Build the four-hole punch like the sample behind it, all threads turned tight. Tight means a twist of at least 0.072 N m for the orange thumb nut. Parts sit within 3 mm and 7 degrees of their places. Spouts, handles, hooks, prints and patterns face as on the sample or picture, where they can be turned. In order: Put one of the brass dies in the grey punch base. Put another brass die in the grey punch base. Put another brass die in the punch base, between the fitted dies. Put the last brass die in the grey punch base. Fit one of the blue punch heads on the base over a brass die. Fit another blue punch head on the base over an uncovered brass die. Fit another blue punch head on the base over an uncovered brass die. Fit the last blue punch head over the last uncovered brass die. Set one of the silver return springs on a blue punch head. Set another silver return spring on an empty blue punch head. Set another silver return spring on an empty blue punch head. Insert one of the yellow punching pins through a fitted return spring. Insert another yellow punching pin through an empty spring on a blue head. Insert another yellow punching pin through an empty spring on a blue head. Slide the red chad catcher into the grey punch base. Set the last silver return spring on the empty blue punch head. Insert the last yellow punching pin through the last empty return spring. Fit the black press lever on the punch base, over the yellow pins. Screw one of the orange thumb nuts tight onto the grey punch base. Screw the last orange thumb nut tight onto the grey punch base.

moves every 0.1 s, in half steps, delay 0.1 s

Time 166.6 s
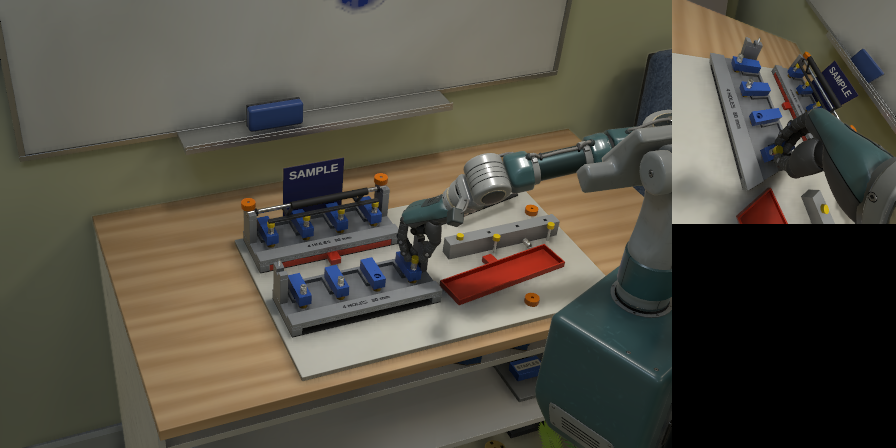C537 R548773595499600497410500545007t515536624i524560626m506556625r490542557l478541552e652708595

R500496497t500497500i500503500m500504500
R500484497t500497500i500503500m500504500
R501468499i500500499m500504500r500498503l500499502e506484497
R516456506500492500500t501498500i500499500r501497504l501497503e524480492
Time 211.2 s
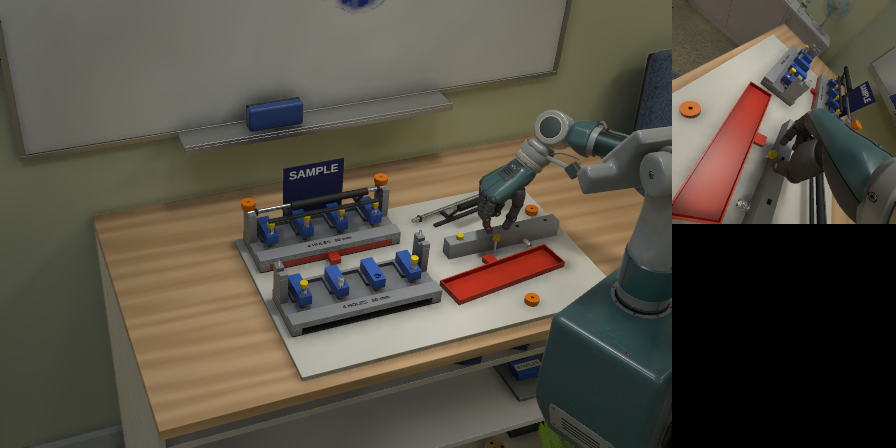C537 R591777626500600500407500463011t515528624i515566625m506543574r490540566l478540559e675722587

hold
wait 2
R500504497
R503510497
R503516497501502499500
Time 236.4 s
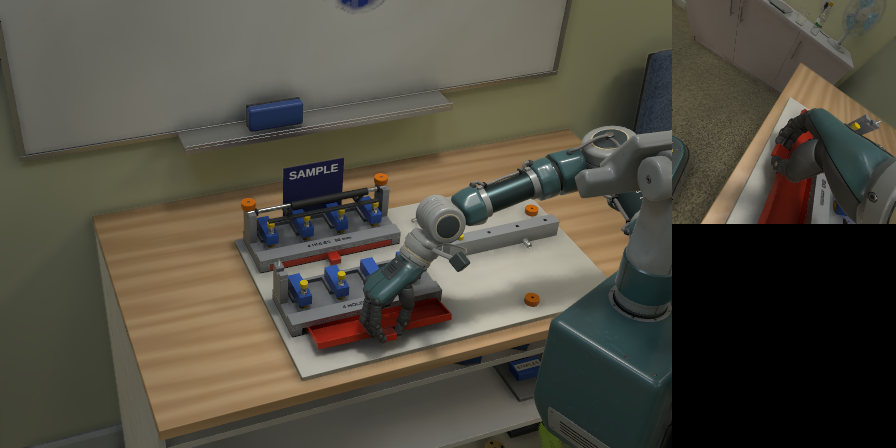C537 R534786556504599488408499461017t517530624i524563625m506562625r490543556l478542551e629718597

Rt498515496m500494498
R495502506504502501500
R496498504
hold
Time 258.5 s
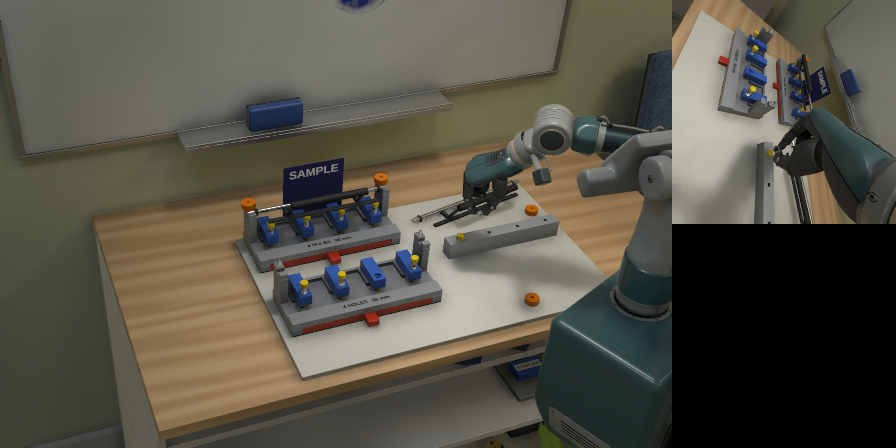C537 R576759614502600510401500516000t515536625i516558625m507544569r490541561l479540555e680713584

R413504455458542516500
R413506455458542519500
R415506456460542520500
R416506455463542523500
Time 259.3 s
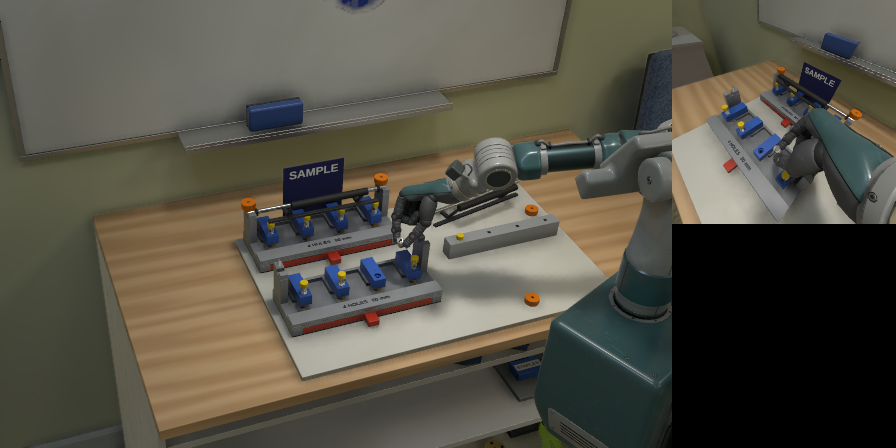C537 R539763594464586463427500569000t515536625i516558625m507544569r490541561l479540555e657711594

R464548474485520516500
R487538488
R500522497
R501510499500502500500
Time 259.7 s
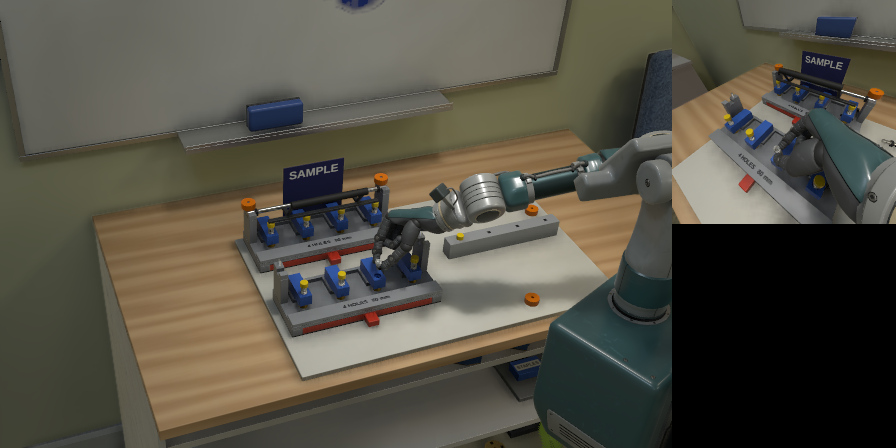C537 R532772589453578460436500577000t515536625i516558625m507544569r490541561l479540555e652718595

hold
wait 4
Ri501496499
hold
hold
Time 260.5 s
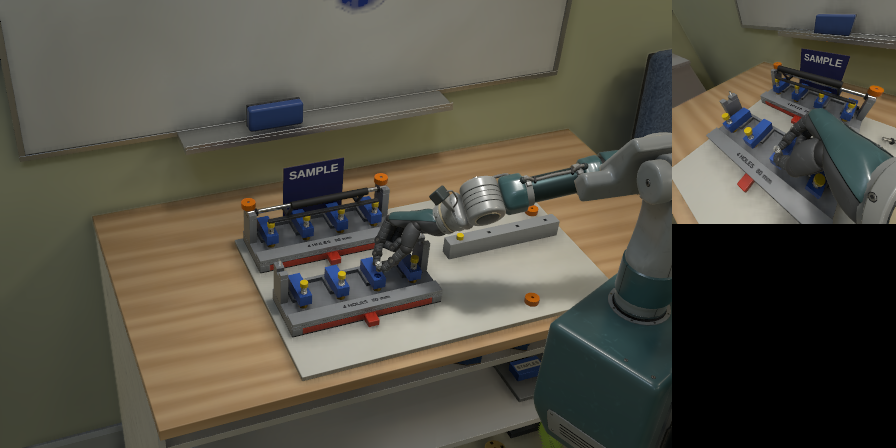C537 R532773590452578460436500577000t515536625i516558625m507544569r490541561l479540555e652719595

R498506496
R497512494
R497512494
R498508496
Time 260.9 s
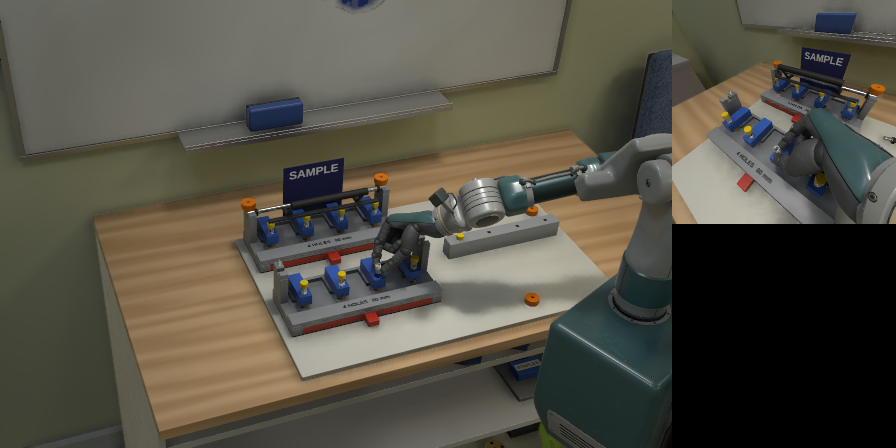C537 R532774589452578460436500577000t515536624i516558626m507544569r490541561l479540555e651720596

R498506496
R498506496499500501500
R500506497496500507500
R503506500492500512500
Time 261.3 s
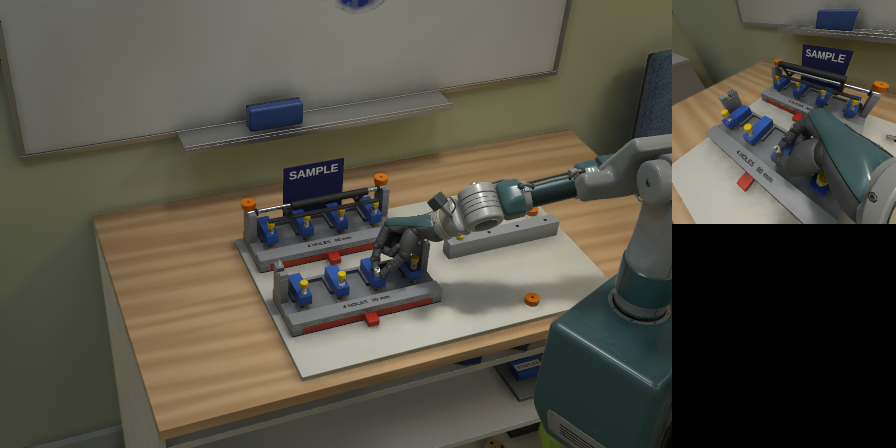C537 R531776589452578460436500577000t515536624i516558626m507544569r490541561l479540555e651721596

R504504501489500512500
R504504501490500510500
hold
hold
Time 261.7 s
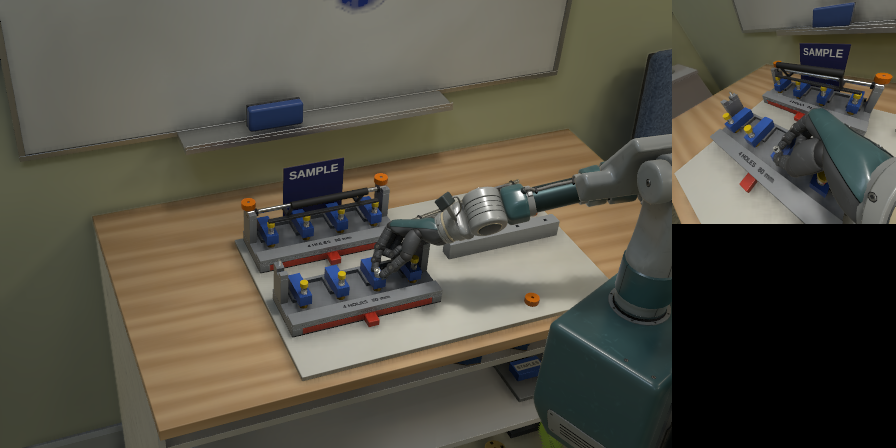C537 R531777589446571455436500577000t515536625i516558626m507544569r490541561l479540555e653724595

R501504499499500501500t501506498i500496499
hold
hold
R501502499499498501500t501504499i500497499
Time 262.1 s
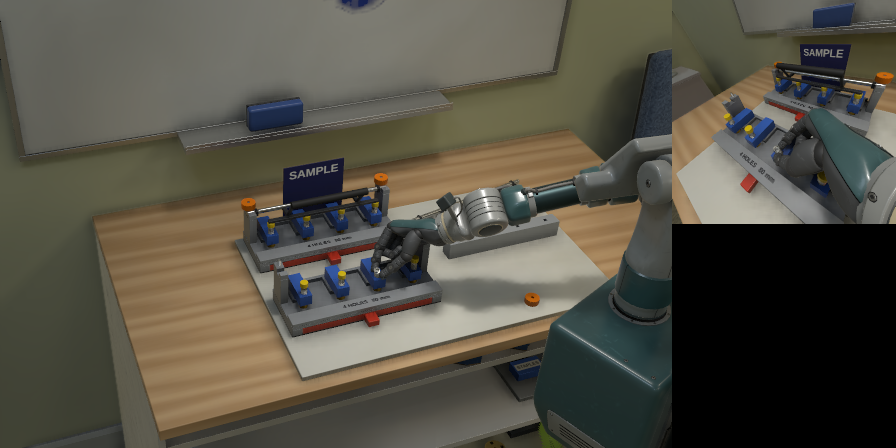C537 R531777589446571455436500577000t515536624i516558626m507544569r490541561l479540555e653724595

R501502499499496501500t500501500i500499500
Rt500499500i500501500
Rt500499500i500501500
Rt500498500i500502500
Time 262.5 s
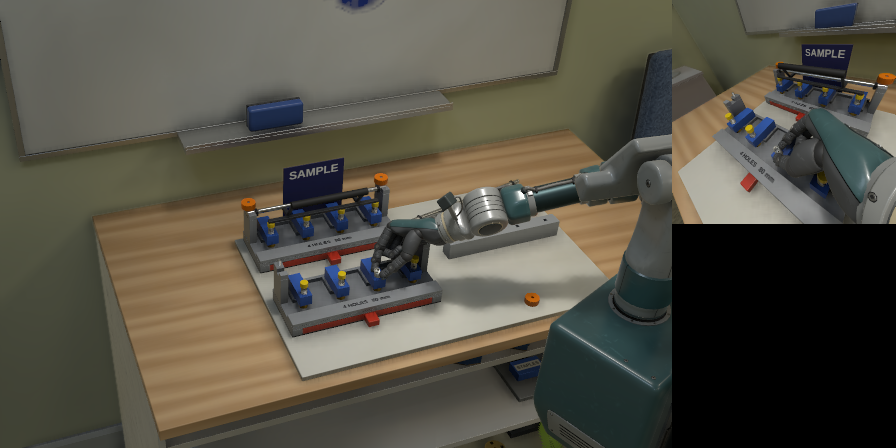C537 R531777589446571454435500576001t515536625i516558626m507544569r490541561l479540555e653723595

Rt500497500i500503500
Rt500495500i499506500m500500501r500500501l500500501
R501498499m500500502r500500502l500500502
R501488499m500499503r500498503l500499503
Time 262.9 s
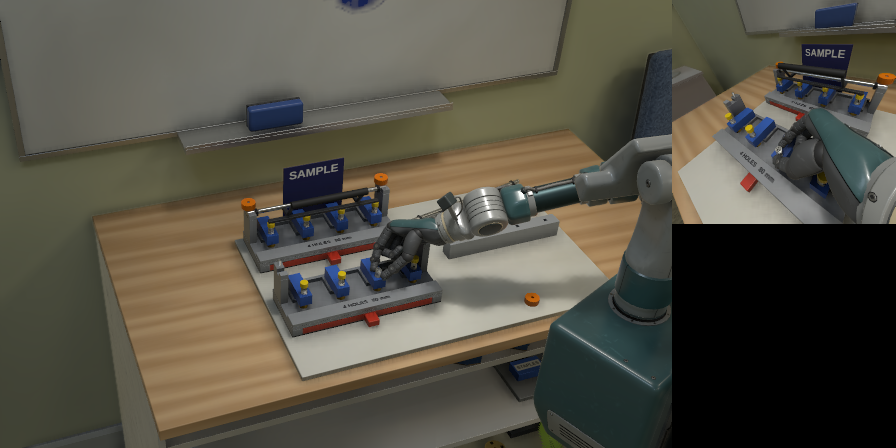C537 R531777589446571454435500576005t515532625i516561626m507544569r490541561l479540555e653723595

R501478499497502500500i500501500m500499503r500499503l500499503
R501472496500504500500m500500503
R500472494i500499500r500500502
R498482496500502500500m500500502
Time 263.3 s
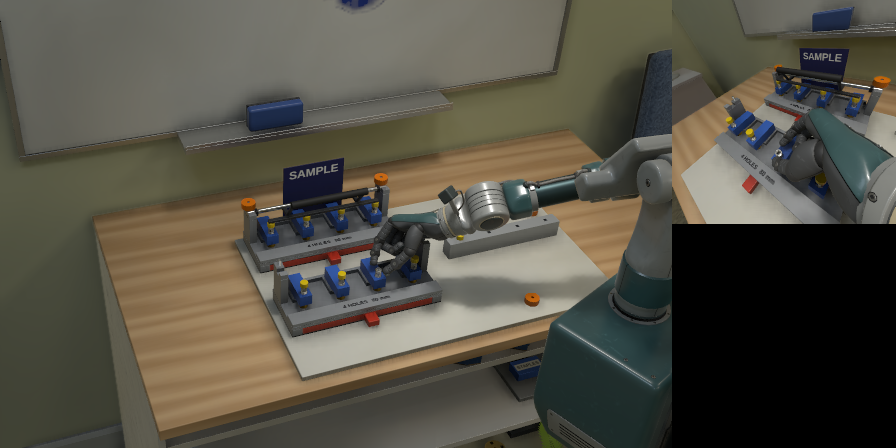C537 R532773590446570454436500577009t515530625i515564626m507543572r490540564l478539559e654722595

R500492497
hold
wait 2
Rt500496501i500506501m499500504
Rt499483502i501519502m499504521
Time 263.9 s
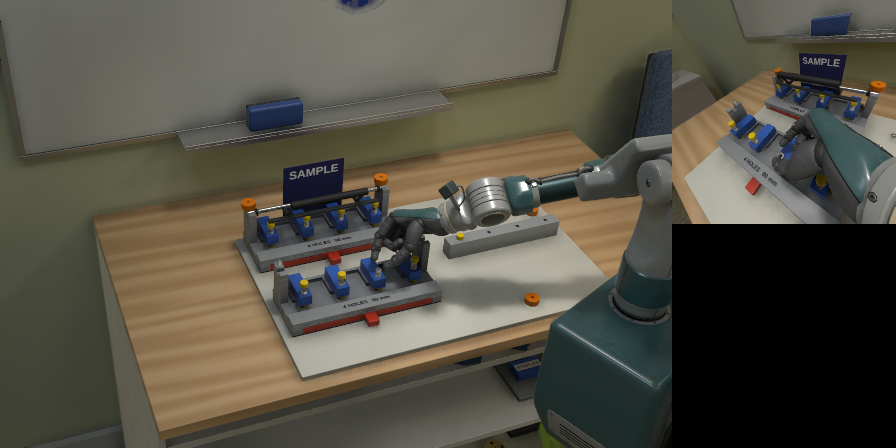C537 R532771589445570455436500577009t515530625i515564626m507543574r491540565l478539559e655721595

Rt500469501i503532501m497525542
Rt500464498i506533498m499549545
Rt501474496i506523496m499557528
Ri506511497m503536508
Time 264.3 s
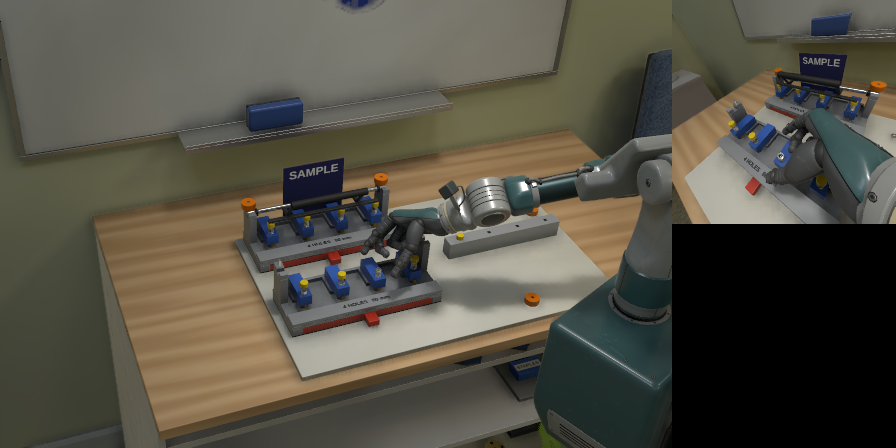C537 R532771589445570455436500577063t515501626i518595627m503565617r491540565l478539559e655721595

Rm502519500
hold
hold
hold
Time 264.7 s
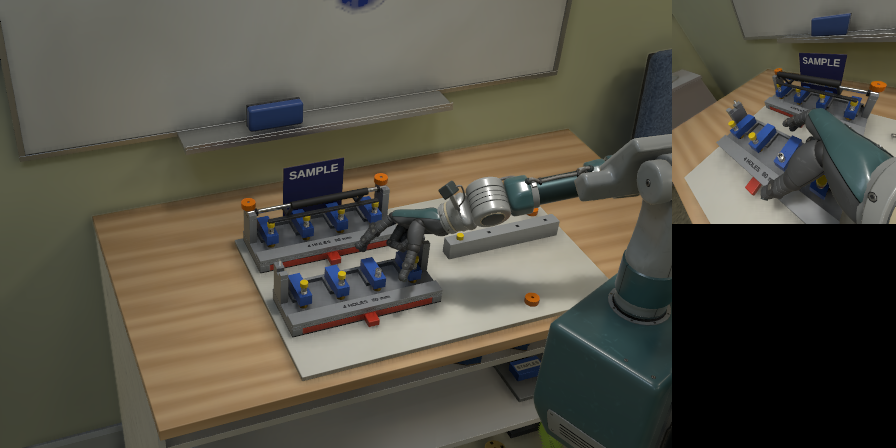C537 R532771589445570455436500577096t515489623i524603625m506605626r491540565l478539559e655721595

Rm500501500
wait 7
Ri500502499
R500492497t500511502i500496501m500495500
R501478499t500516502i500490501m500489500
R509462508504496496500t500516501i500491500m500489500
R523446519510492490500t500512500m500489500e517450494
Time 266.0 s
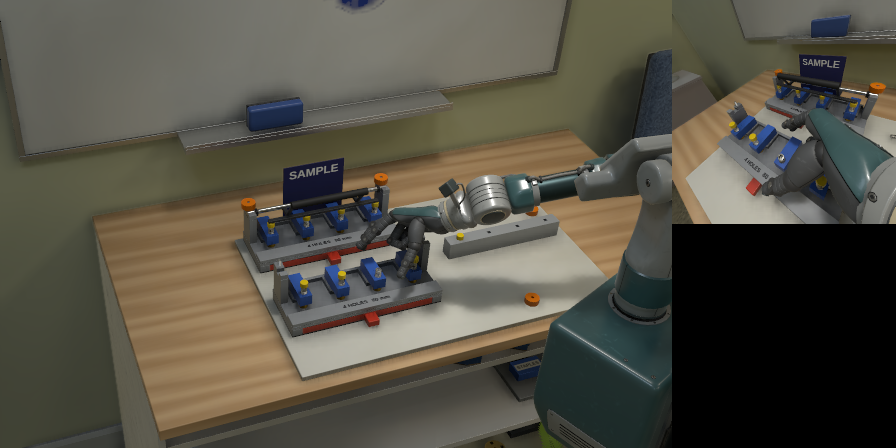C537 R532769589445570455436500577087t515497624i524598627m506601626r491540565l478539559e655720595

R541446535516488482500t499511500i500494499m500489500
R558462549523482475500t499513500i500491499m500488500
R570482557530478471500t500514500i500490500m500488500
R574496558533476470500i500489500m500488500
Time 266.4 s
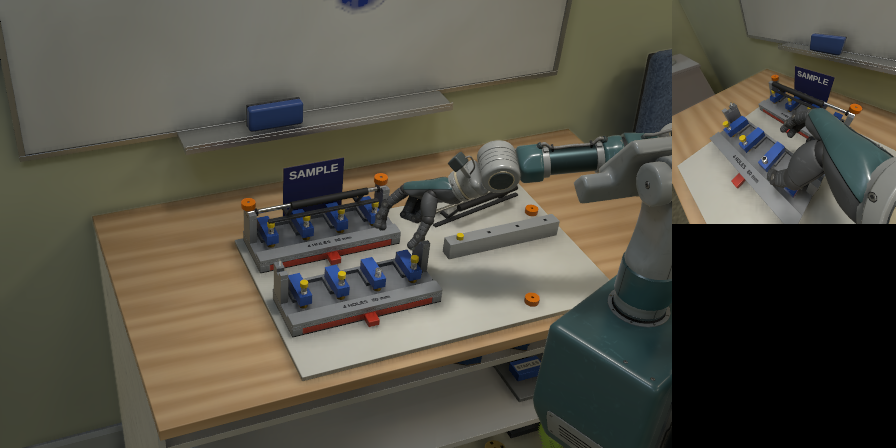C537 R538760595455579458432500573063t515511625i524589626m506588626r491540565l478539559e660711593

R574502561533476470500t500509500i500488500m500488500
R574506561534476472500t500509500i500488500m500487500e529494489
R572510558536476476500t500508500i500487500m500488500e526494489
R571520555535478477500t500504500i500494500m500494500
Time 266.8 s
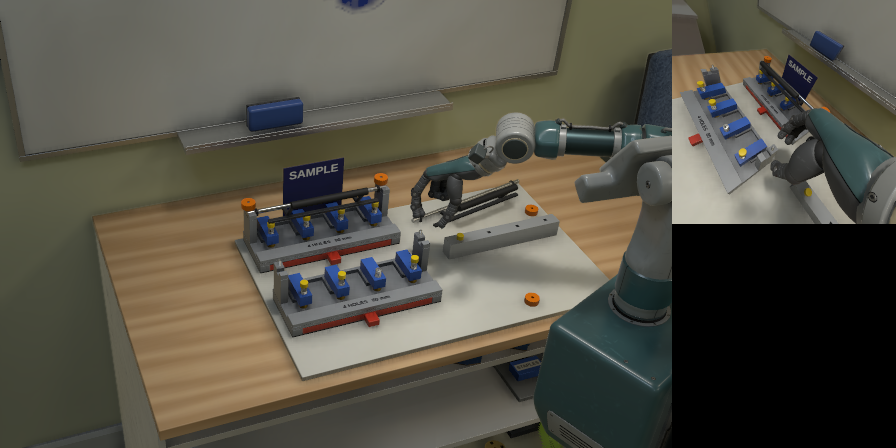C537 R557761611482595475419500558032t515525625i524573626m506571626r491540565l478539559e666710591

R564536549532480480500t500503500i500494500m500496500
R550556538525484485500t500504499i500497499m500497499
R532562524518490489500t500501500i500497500m500498500
R516550509
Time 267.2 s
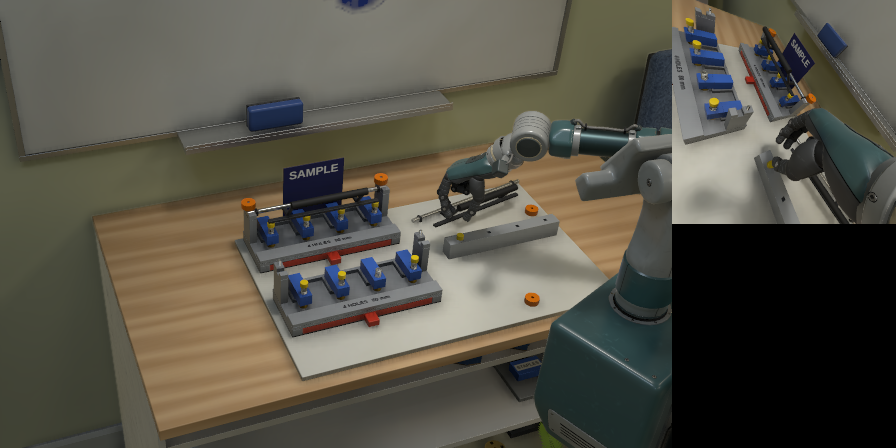C537 R571768623498600496411500546018t515531625i524564626m506563626r491540565l478539559e672712588

R503528500t500499500
R500512497
R498504496
hold
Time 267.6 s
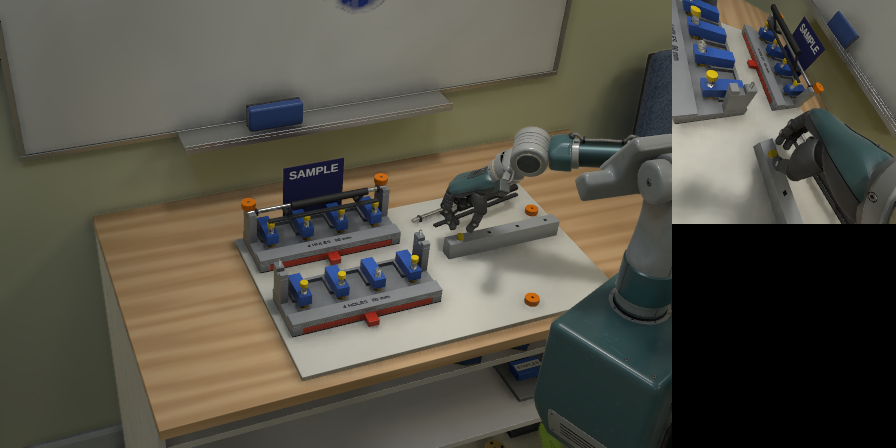C537 R573776625500600500410500545017t515531624i524563626m506563626r491540565l478539559e672714588

hold
R500498497
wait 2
R500510497503500500500
R501520496
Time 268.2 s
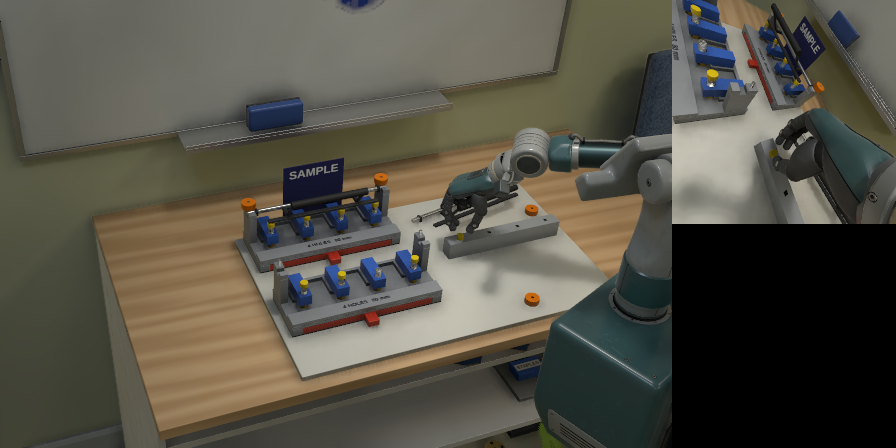C537 R573776625500600500411500545017t515531624i524563626m506563626r491540565l478539559e672714588

R501524496
R500520497
R501512499
hold
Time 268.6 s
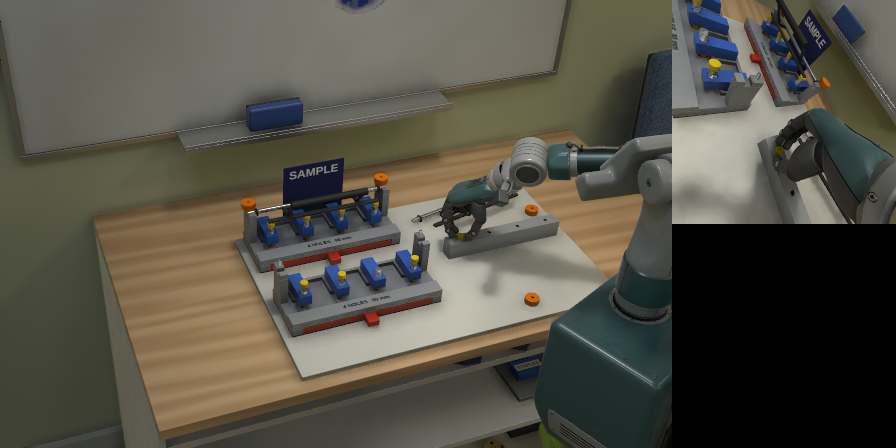C537 R573781625500600500411500545017t515531624i524563626m506563626r491540565l478539559e672715589

R500502497
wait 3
Rt500504500i500495500m500494500
hold
Rt500504500i500494499m500494499
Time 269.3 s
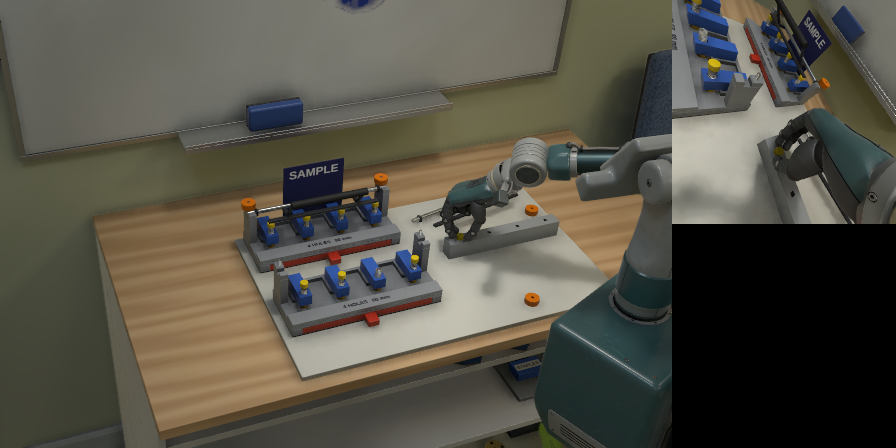C537 R573781625500600501411499545013t515533624i524561626m506560626r491540565l478539559e672715589

Rt500504500i500493499m500494499
Rt500501499i500498499m500498499
R500502497t500505498i499497499m500498499r500501499l501500499
Rt501508497m500498498r500500497l501500497
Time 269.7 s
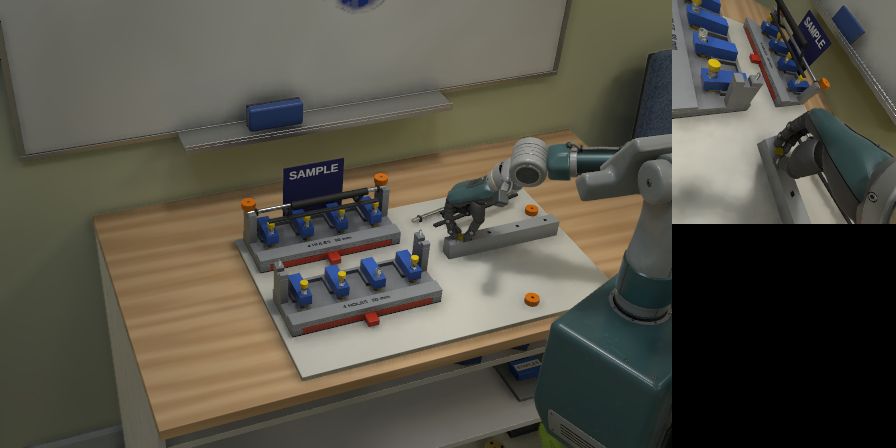C537 R573781625500600501411500545008t515534624i524557625m506556625r491540565l478539559e672715589

Rm500498499
Rt501507498i499497499r499500497
Rr499500497l500500498
hold
R500500497500500500500r500500497l500500498
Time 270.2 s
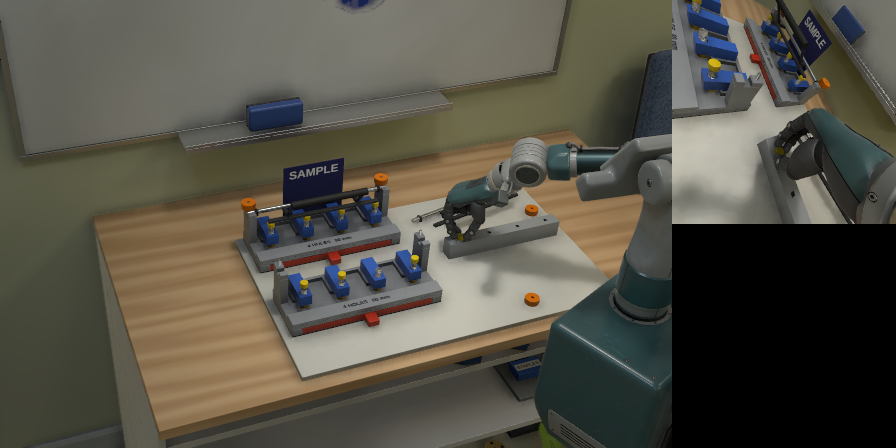C537 R573781625500600501411500545007t515535624i524557625m506556625r490540561l479540555e671715589

hold
Rr500501498l500501498
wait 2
R500486497r500502499l500501499
R500466497
R498434496e507484495
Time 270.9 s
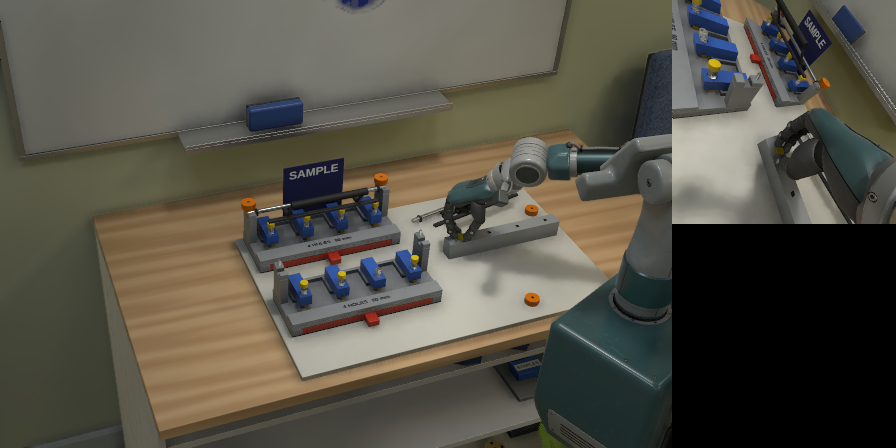C537 R573780625500600500411500545007t515535624i524557625m506556625r490541558l478541553e672715589

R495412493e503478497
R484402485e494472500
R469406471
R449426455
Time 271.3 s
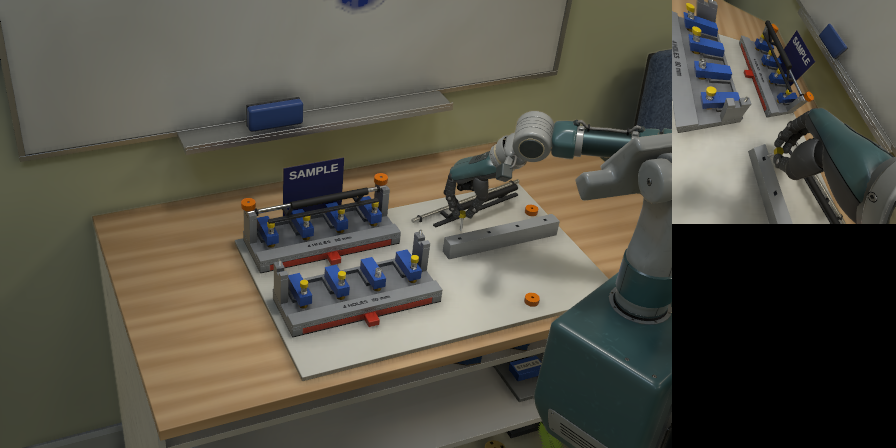C537 R572764624500600501411499545007t515535624i524557625m506556625r490542557l478541552e672711588

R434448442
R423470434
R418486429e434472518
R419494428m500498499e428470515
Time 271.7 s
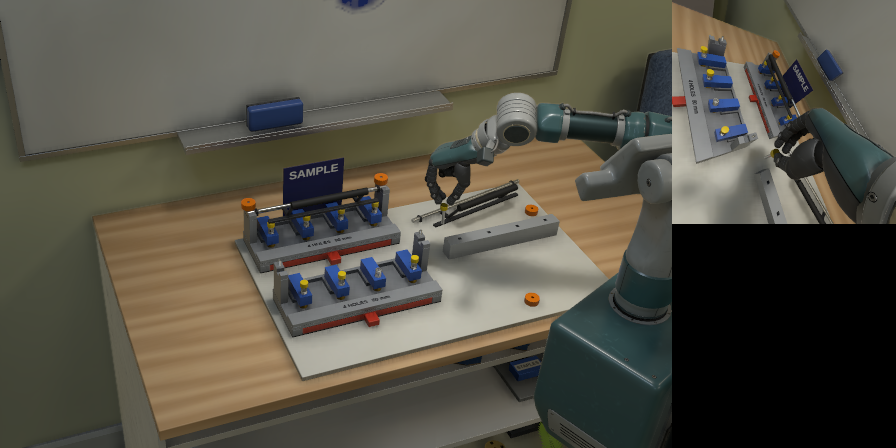C537 R559752613500600501410500545001t516539623i523555625m506555625r490542557l478541552e663705591

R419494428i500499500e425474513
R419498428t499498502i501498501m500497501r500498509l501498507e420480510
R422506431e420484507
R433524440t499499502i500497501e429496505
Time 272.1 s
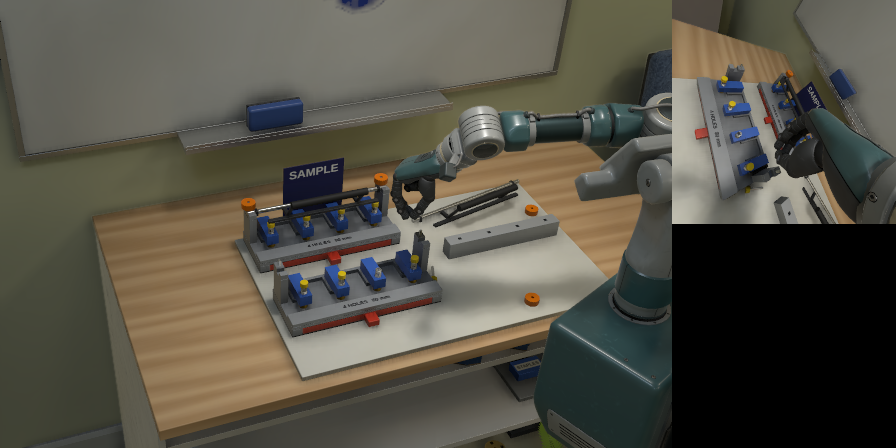C537 R542751598500600501410500545000t516541622i523554625m506552624r490541559l478541554e646699594

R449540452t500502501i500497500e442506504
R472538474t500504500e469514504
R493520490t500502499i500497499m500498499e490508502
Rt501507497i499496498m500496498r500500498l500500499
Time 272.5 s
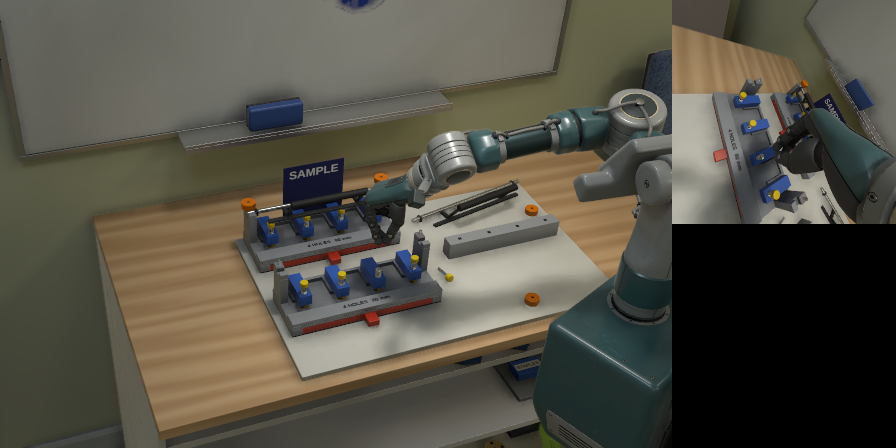C537 R531758588501600501410500545000t515540625i524551626m506551625r490540566l479539559e633699595

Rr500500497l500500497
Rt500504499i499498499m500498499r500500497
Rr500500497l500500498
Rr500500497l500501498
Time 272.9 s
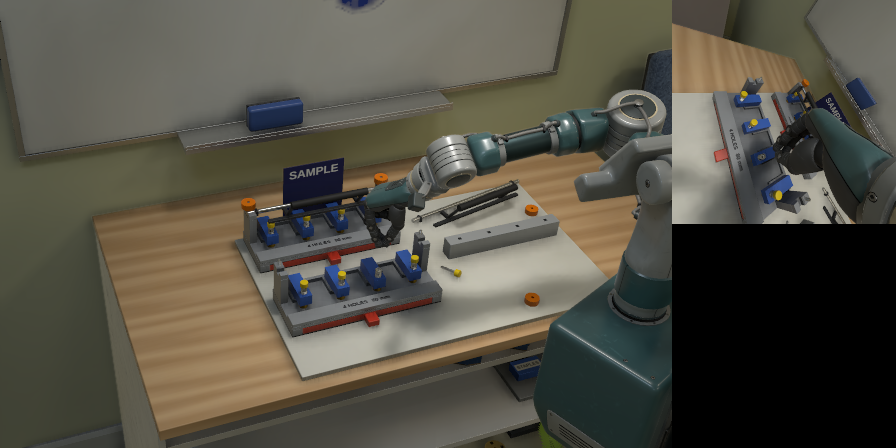C537 R531759588500600501411500545000t515541624i524550625m506550625r490540564l479539557e633699595

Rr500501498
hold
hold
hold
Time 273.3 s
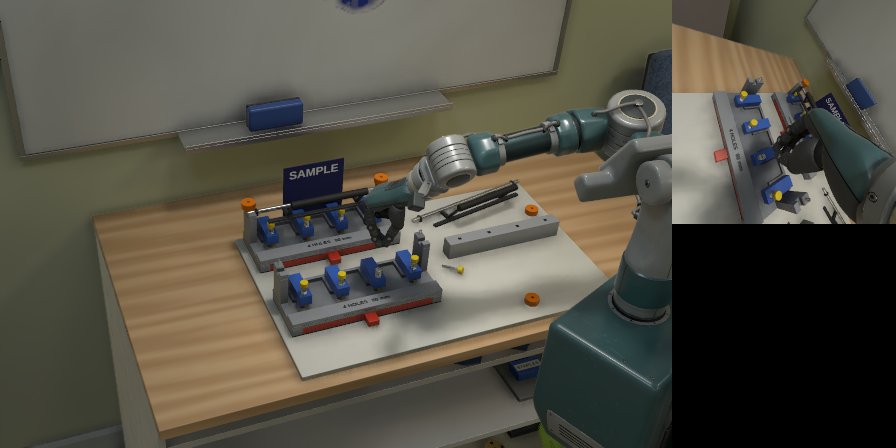C537 R531759588500600500410500545000t515541624i524550625m506550625r490541561l478540555e633699595

hold
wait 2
Rt500499501i501505502m500497498
Rt499483503i502521504m498490486
Rt499468503i496541502m498487469r500500502l501500501
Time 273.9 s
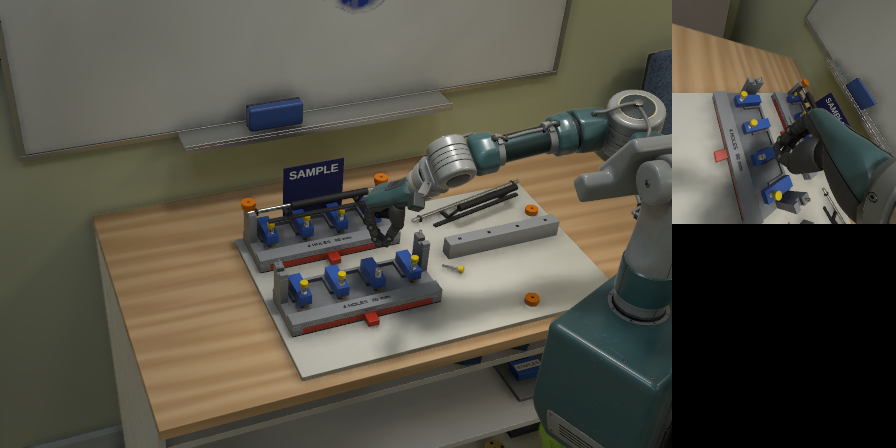C537 R531759588500600500410500545000t515541624i524551626m506550625r490541561l478540555e633699595

Rt498456499i492546497m499494458r500499503l500500502
Rt501465497i492535495m501502468r500498503
Rt501476495i495519495m501505483r500499503l500500502
Rt501489497i497509497m501502496
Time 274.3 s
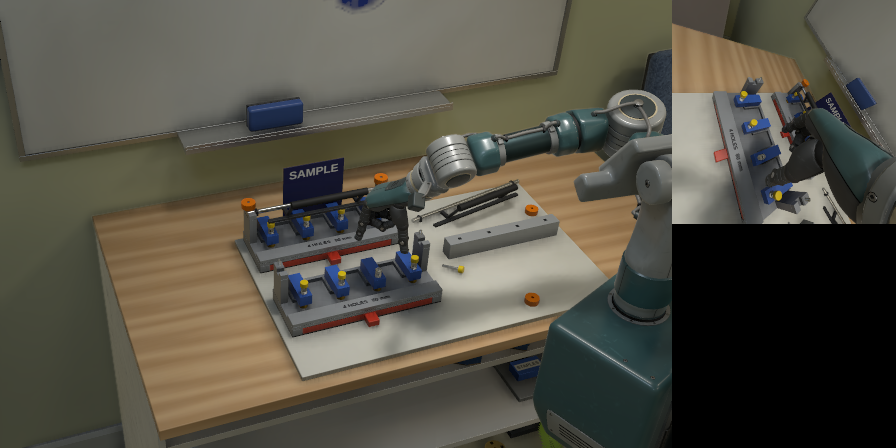C537 R531759588500600500411500545054t514499626i518597627m505540582r490540564l478540556e633699595

Rm501502497
Rm501502497r500501501l500499501
hold
hold
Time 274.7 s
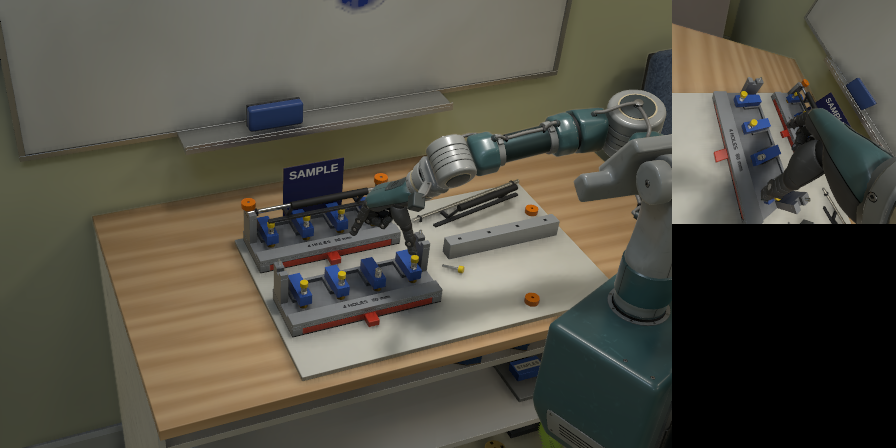C537 R531759588500600500411500545071t515488623i515605624m506543575r490540566l479540558e633699595

Rl500500501
Rt500507502i500498501
R506496497503496500500t500513502i500493502l501500501
R514492497506488497500t500516501i500489501
R530498495510474495500i500488501
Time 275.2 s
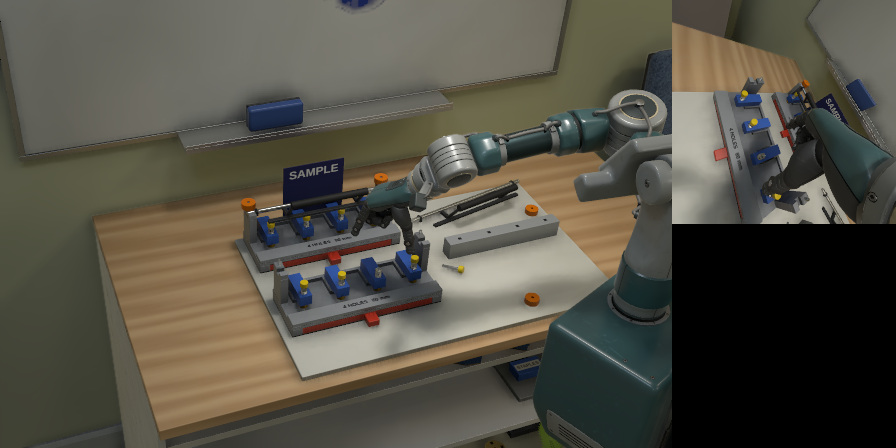C537 R532758588500600502410500543060t515497625i515601625m506544574r490540566l479539559e634699595

R544508494517462494500t500509500i500489500
R555520494521454495500t500510500i500489500
R558526494523450496500t500514500i500489500
R559528498523448496500i500489500
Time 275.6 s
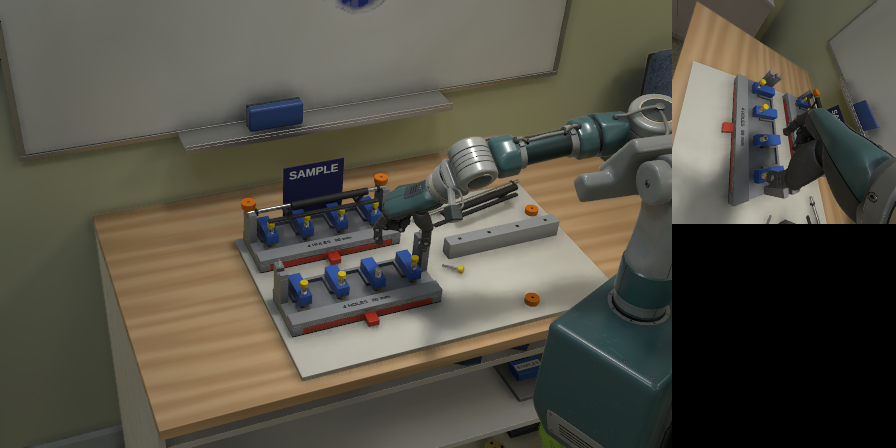C537 R541761588502599515401499515039t515511625i515585626m506544574r490540566l479539560e643701595

R558528502523448499500t500509500i500489500e570516489
R557528506523450502500t500509500i500488500e573520486
R554528509523450505500t500502500i500495500
R553530516523448505500t500504499i500494499m500500499r500500499l500500499
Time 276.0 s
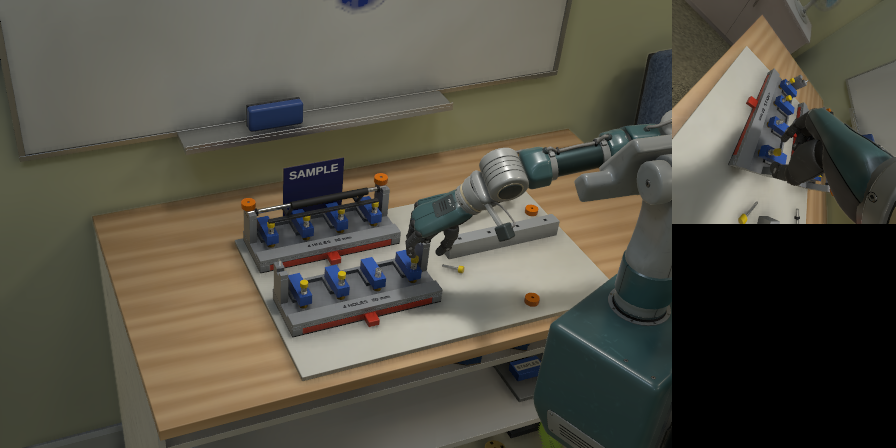C537 R553767590492595530403499478020t515523625i515571626m506544574r490540566l479539560e658705593

R550530522521448506500t500501500i499497500m500500501r499500500l500499500
R548530528520448511500t500501500i500497500m500500501
R546530532519450512500t501506499i501493499m500500499r500500499l500500499
R542528537517452513500t500503500i500498500m499500500r501500500l500501500
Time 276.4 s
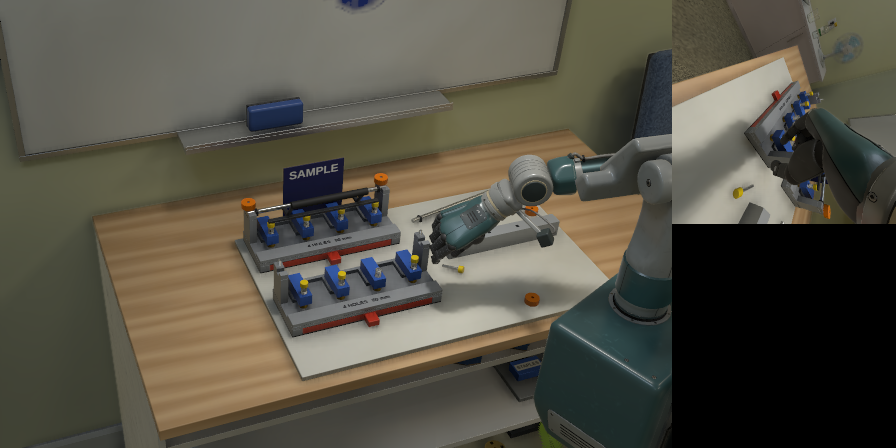C537 R563773596473589538418499443016t515524624i515568626m506543574r490540566l479539560e672712588

R538526538517452513500t500505499i500495499m500500499r500500499e535536483
R537530540516452515500t499499500i499502500m500500501r500500501l500500501
R537534540513452515500t500499500
R530532533510460515500
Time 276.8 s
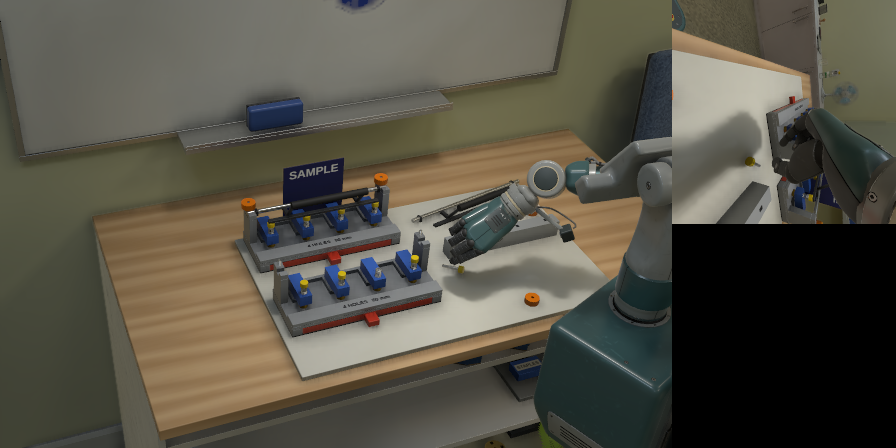C537 R570778603454581536438500421010t515529624i515564625m506543574r490540566l479540559e680719584

R518528519506476511500
R507520507503488506500
R501512499
R500504497
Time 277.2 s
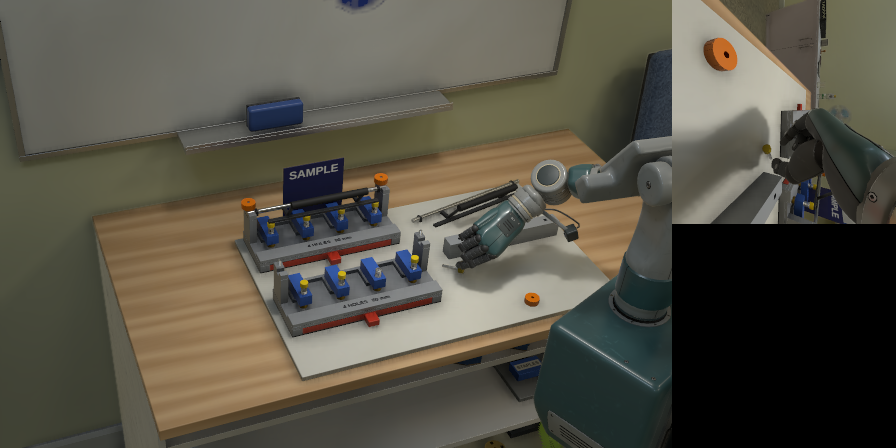C537 R574784609441575529455499411013t515527624i515566625m506544574r490540566l478539560e680722584

hold
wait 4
R500506497503498500500
R500514500
R500518500501498499500
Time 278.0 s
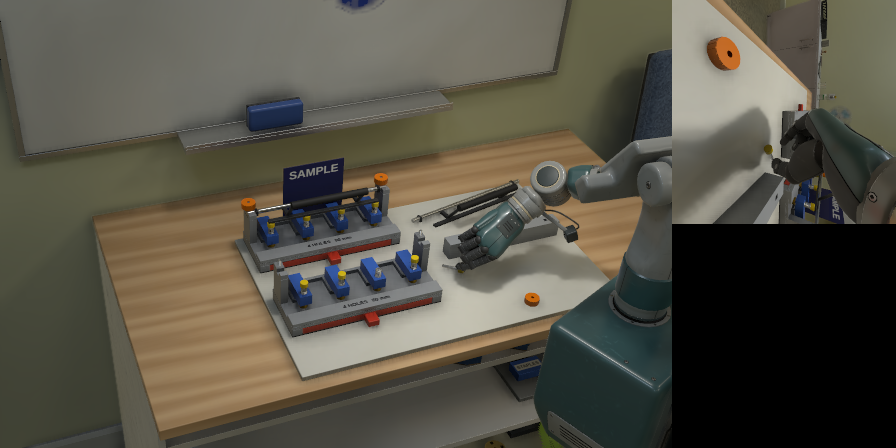C537 R574785608441575529455500411013t515527624i515566625m506544574r490540566l478539560e680722584

R499518499
R500516497
R500514497
hold
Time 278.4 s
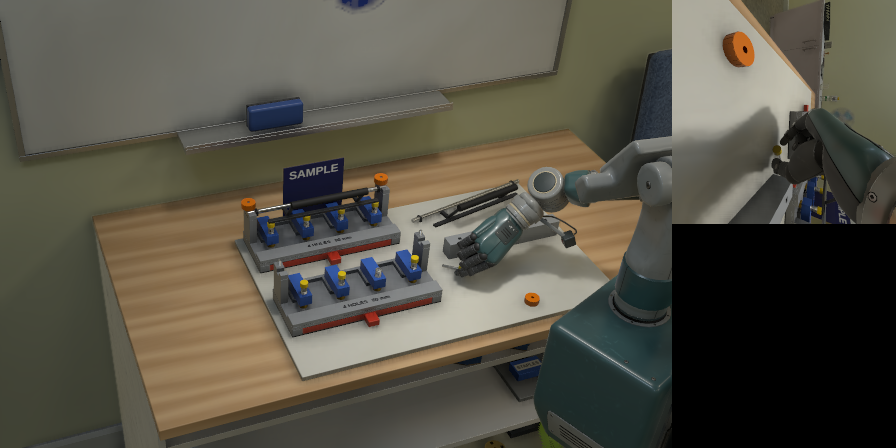C537 R574789609441576529457501410013t515527624i515566625m506544574r490540566l478539560e678723585

hold
hold
R500500497
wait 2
Rt500502500i500499500
Rt500504500i500497500
hold
Rt500504500i500496500
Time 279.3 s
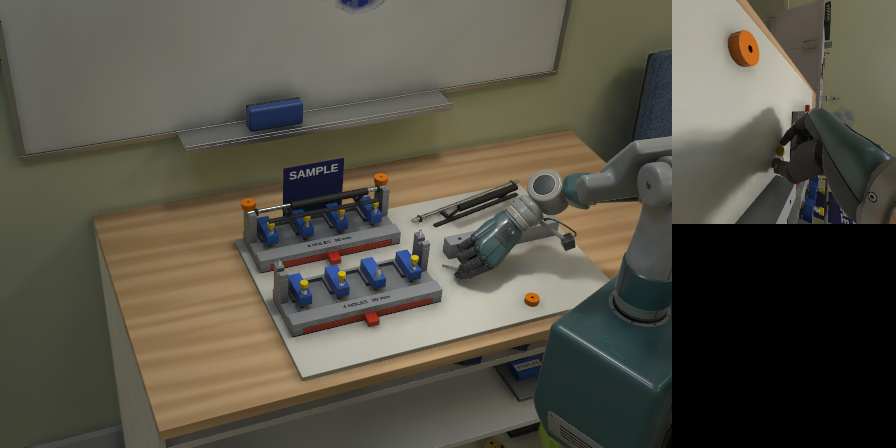C537 R574791609441575529456501410011t515528624i515566625m506544574r490540566l478539560e678723585

Rt500503500i500495500
Rt500503500i501495500
Rt500503500i501494500
Rt500503500i501493499
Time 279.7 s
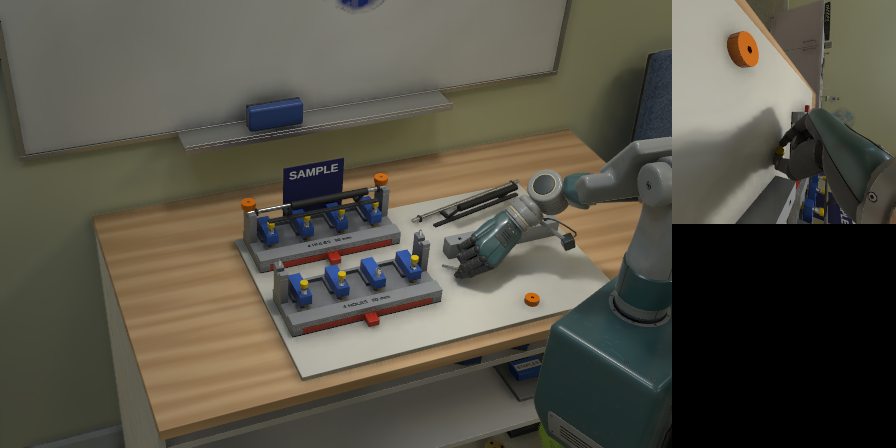C537 R574790609441575529457500410006t515533624i515564626m506543574r490540566l478539560e678723585

Rt500503500i501492499
Rt500499500i501495499
Rt500503499i501493498m500500499r500500499l500500499
Rt501508497i502489496m500500497r500500497l501500497
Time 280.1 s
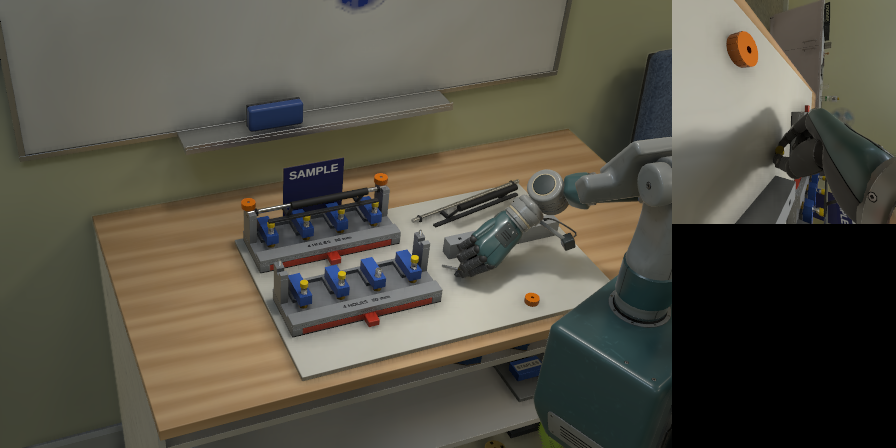C537 R574790608441575529457500410003t515534624i515561626m506543574r490540566l478539560e678723585

hold
Rt501509498m500500497r500500497
Rm500500497r500500497l501500498
Rm500500497r500500497l501500498
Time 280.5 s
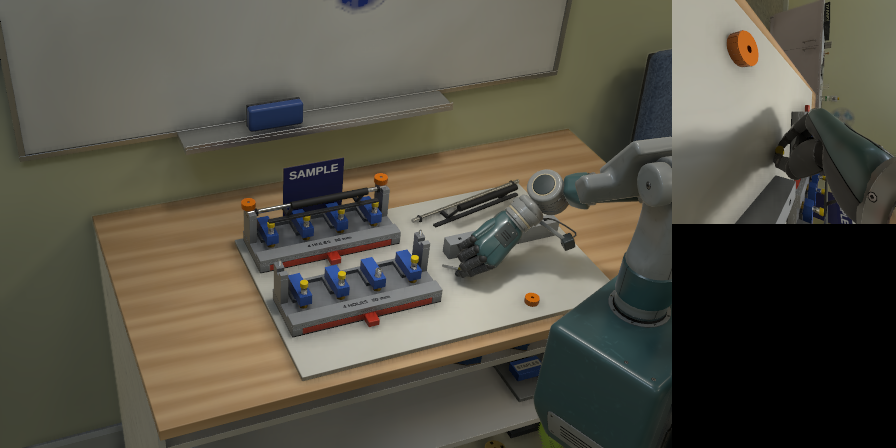C537 R574790609441575529457500410002t515535624i516560626m506544571r490540563l479539557e678723585

Rm500500497r500500497l500500498
R500498497m500500497r500500497l500500498
R498486496500502497500
R495472487497504494500t500506498i501492498m500500497r500501497l500501498
